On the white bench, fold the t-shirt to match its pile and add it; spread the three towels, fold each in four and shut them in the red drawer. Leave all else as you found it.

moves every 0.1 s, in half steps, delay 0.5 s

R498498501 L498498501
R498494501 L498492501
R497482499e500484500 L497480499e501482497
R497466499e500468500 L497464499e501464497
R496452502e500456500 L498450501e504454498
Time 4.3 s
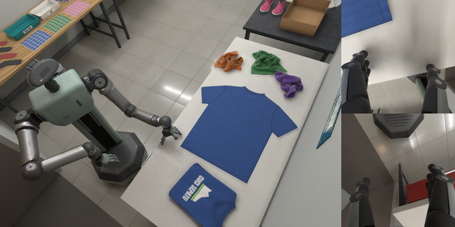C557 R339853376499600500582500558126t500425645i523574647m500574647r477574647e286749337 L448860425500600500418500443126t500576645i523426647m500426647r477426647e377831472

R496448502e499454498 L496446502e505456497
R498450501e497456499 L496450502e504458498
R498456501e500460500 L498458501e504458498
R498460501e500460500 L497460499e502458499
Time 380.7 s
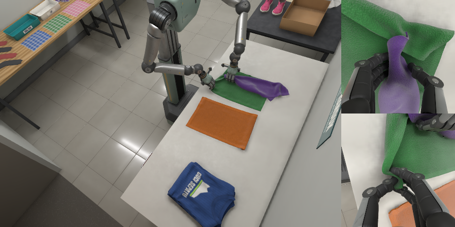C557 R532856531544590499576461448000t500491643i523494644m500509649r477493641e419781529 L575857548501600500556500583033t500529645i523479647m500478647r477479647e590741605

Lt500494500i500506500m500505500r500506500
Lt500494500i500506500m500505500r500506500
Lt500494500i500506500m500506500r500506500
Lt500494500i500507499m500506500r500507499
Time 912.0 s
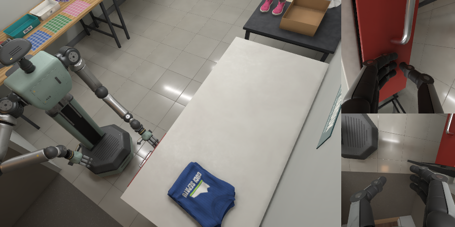C557 R301847383525597504590479461053t500464645i523534647m500535646r477534646e224753343 L418889423561556445453583532004t500512645i523490647m500490647r477490647e322815508

L516492491
L518492490
L518492490
L518494490
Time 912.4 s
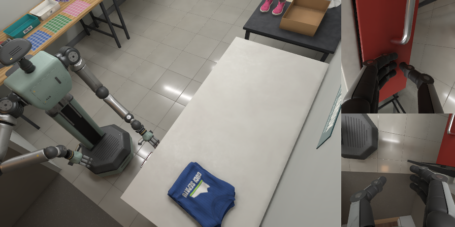C557 R301847383525597504590479461053t500464645i523534647m500535646r477534646e224753343 L420889421561556445453583532004t500512645i523490647m500490647r477490647e324814506

L521496488
L499500503500500500500
L498500504r500480507
Lr500482505
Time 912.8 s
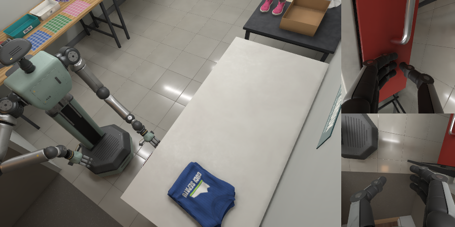C557 R301847383525597504590479461053t500464645i523534647m500535646r477534646e224753343 L422889420562556445453583532004t500512645i523490647m500490647r477492646e326813505

Lr500485504
hold
Lr500486504
Rt500498500i500502500m500502500r500502500 L505492497499504498500t500502500i500498500m500498500r500484504
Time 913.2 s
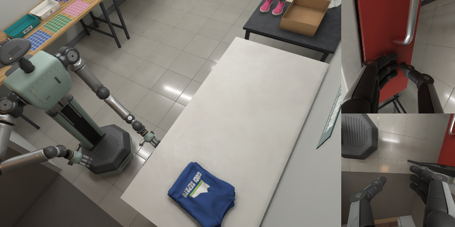C557 R301848383525597504590479461053t500464645i523534647m500535646r477534646e224753343 L421889421562556446453582532003t500512645i523490647m500491646r477488647e325814505

Rt500494500i500506500m500506500r500506500 L498490501t500506500i500494500m500494500r500480503
Rt500491500i500509500m500509500r500509500 L492490506t500509500i500491500m500491500r500476502
Rt500489500i500511500m500511500r500511500 L485492513t500511500i500489500m500489500r500472501
Rt500488500i500512500m500512500r500512500 L480494516t500512500i500488500m500488500r500472499
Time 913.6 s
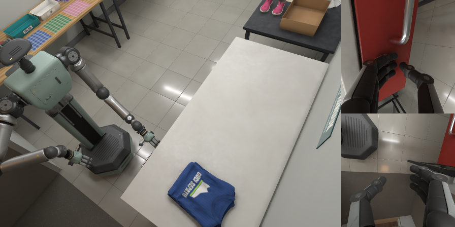C557 R301847383525597504590479461053t500464645i523534647m500535646r477534646e224753343 L421889421562556445453582532004t500512645i523490647m500490647r477488647e325814505

Rt500487500i500512500m500512500r500512500 L475494520t500513500i500488500m500488500r500476497
L470496523t500513500i500488500m500488500r500486497
L465496527t500513500i500488500m500488500r500502499
L463496528t500513500i500488500m500488500r500506500
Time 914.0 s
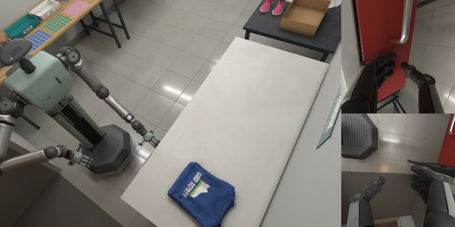C557 R301847383525597504590479461068t500457645i523542647m500542647r477542647e224753343 L419889422561556445454583532019t500519645i523483647m500483646r477473649e322815508

L463494528498500501500t500513500i500487500m500488500r500503501
L460494530t500513500i500487500m500487500r500497500
L460492530502500503500t500513500i500488500m500487500r500492500
L461492532503500505500t500513500i500488500m500488500r500490500
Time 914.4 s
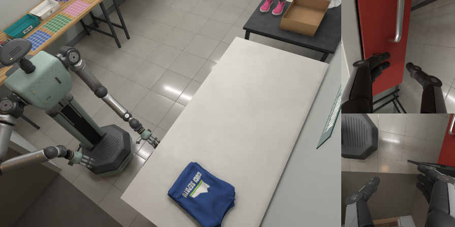C557 R301848383525597504590479461090t500445645i523553647m500553647r477553647e224753343 L413888427561556444454583533046t500533645i523469647m500469647r477452646e315818514

L461492534503502505500
L460490537503502505500
L461488539503500505500
L463488538503500505500m500499500
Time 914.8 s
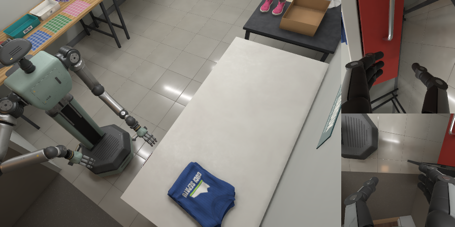C557 R301847383525597504590479461092t500444645i523554647m500554647r477554647e224753343 L406887432561556444453582532071t500545645i523456647m500456647r477455647e307820522

L465486537503500505500
L467486537503500505500
L468486539503502505500
L469486536501502504500
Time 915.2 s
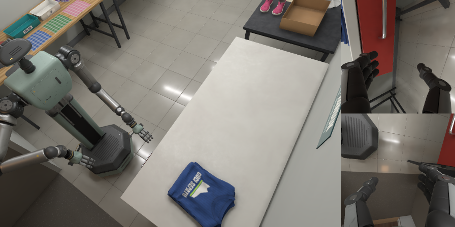C557 R301847383525597504590479461092t500444645i523554647m500554647r477554647e224753343 L396885440558561446450579536091t500555645i523446647m500447647r477446647e299820530

L471486535501500504500
L472486534503500505500
L476486531
L477486530502500503500
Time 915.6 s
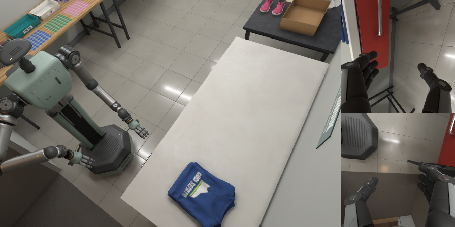C557 R301847383525597504590479461092t500444645i523554647m500554647r477554647e224753343 L389882448555565447447576538091t500555645i523446647m500446647r477446647e292819538

L480486528502500503500
L483488524
L485490520501502502500
L487492516
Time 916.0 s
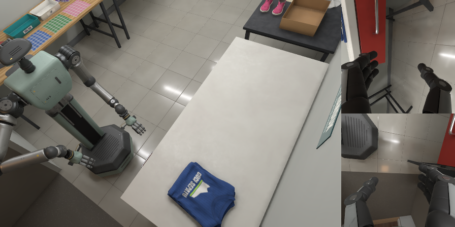C557 R301847383525597504590479461092t500444645i523554647m500554647r477554647e224753343 L384879454553567448445574539092t500556645i523446647m500446647r477446647e287817545

L495494511501500502500
hold
hold
hold
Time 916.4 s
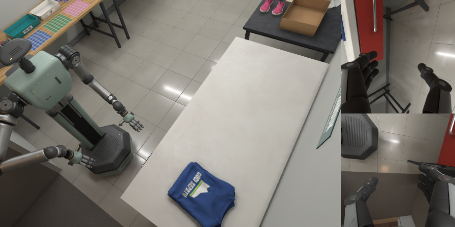C557 R301847383525597504590479461092t500444645i523554647m500554647r477554647e224753343 L379877460552569449444572541092t500556645i523446647m500446647r477446647e284816549

L498500501
hold
L498502501
hold
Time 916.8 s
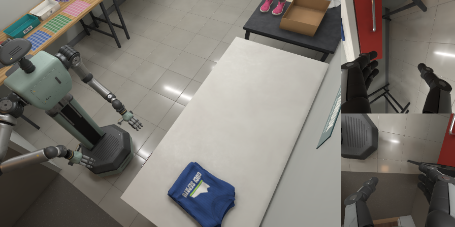C557 R301847383525597504590479461092t500444645i523554647m500554647r477554647e224753343 L378876461551570450444571541092t500556645i523446647m500446647r477446647e283815550

hold
hold
L499498503
hold
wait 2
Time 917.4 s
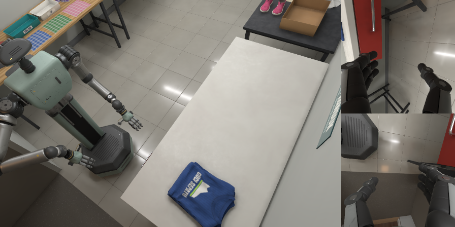C557 R301847383525597504590479461092t500444645i523554647m500554647r477554647e224753343 L378877461551570450444571541092t500556645i523446647m500446647r477446647e283815550

hold
hold
hold
hold
